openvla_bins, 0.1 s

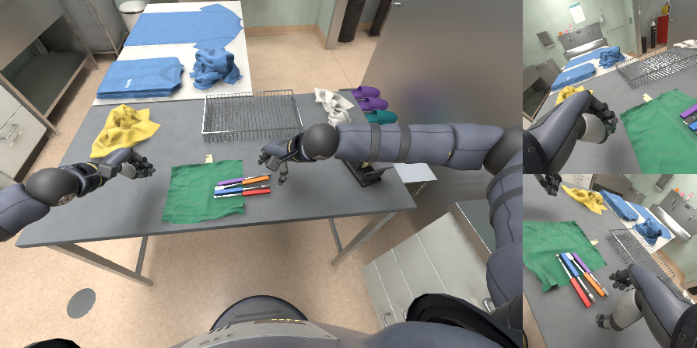R 32 -5 634, -7 63 78, -57 -66 48, 68, tips 15 9 124, 21 100 126, 4 85 125, -12 88 122, -27 82 111. L -318 -6 620, 35 35 87, 10 91 -40, 0, tips 14 -43 123, 22 -52 126, 4 -50 125, -13 -51 122, -27 -53 109. Base. Head -6 54. Camera 1438, 0 -58 -81

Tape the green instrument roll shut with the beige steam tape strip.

130 129 128 128 122 119 166 128 129 128 128 128 128 128 127 128 128 127 128 128 128 128 128 128 128 128 128 128 0 128 128 128 128 128 128 128 128 128 128 128 128 128 128 128 128 128 128 128 128
